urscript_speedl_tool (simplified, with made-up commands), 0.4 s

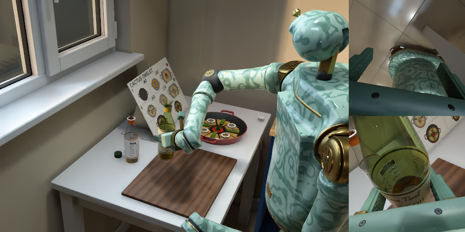R -7 743 1255, -40 42 82, 90 0 44, 63. L 92 953 763, 0 100 0, 4 0 100, 110. Base. Camera 1662, 2 46 89, 100 -4 0

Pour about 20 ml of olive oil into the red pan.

right: speedl(in_tool([0.012, 0.201, -0.025, -0.46, -0.14, 0.04]), a=5)
right: rq_move(132)
left: speedl(in_tool([0.000, 0.000, 0.000, 0.00, 0.00, 0.00]), a=5)
left: rq_move(0)
set_base([0.000, 0.000, 0.000])
